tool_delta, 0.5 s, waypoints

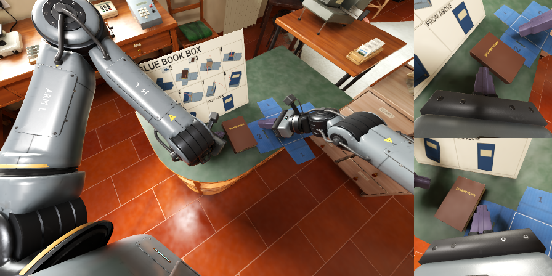R 224 511 303, -56 72 41, 59 0 81, 0. L 53 511 249, 44 71 55, 78 0 -63, 0. Base. Camera 1421, 0 91 42, 100 0 0

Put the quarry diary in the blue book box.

R474487540499500501500 L477508543499500501500 B500500500
